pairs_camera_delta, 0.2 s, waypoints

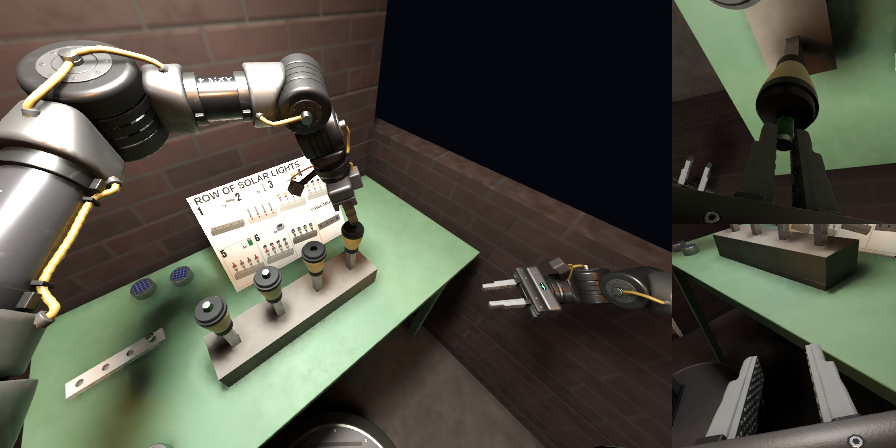R 391 181 611, -95 19 26, 2 -76 64, 35. L 37 -21 563, 31 65 69, -12 -69 71, 12. Base. Camera 660, 0 -70 -71

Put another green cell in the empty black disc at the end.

R: position x=+0 y=+1 z=+0 rotation rx=+0.1 ry=-0.4 rz=-0.2 | L: position x=+0 y=+4 z=+4 rotation rx=-0.5 ry=+0.0 rz=+0.0 grip=-12 | base forward=+0 left=+0 turn_left=+0.0
